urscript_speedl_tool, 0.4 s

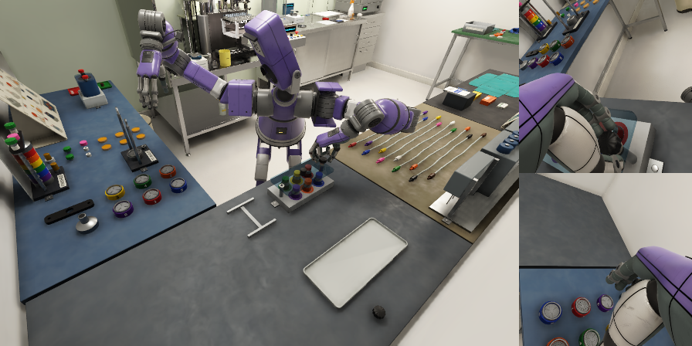R -323 365 820, 0 100 0, -7 0 -100, 96, tips 15 -12 123, 21 106 124, 4 106 125, -13 107 122. L 239 570 764, 1 100 0, 99 -1 -16, 30, tips 17 -25 124, 24 -70 125, 6 -69 125, -10 -43 56. Base. Camera 672, 1 64 77, 100 -1 0

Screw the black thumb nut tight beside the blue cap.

speedl(in_tool([0.000, 0.000, 0.000, 0.00, 0.00, 0.00]), a=5) # right
rq_move(0) # right
set_thumb([0.000, 0.000, 0.000]) # right
set_index([0.000, 0.000, 0.000]) # right
set_middle([0.000, 0.000, 0.000]) # right
set_ring([0.000, 0.000, 0.000]) # right
speedl(in_tool([0.000, 0.001, 0.002, -0.01, -0.01, -2.04]), a=5) # left
rq_move(168) # left
set_thumb([-0.003, 0.003, 0.000]) # left
set_index([0.000, -0.003, 0.003]) # left
set_middle([0.000, 0.000, 0.000]) # left
set_ring([0.000, 0.008, 0.021]) # left
set_base([0.000, 0.000, 0.000])
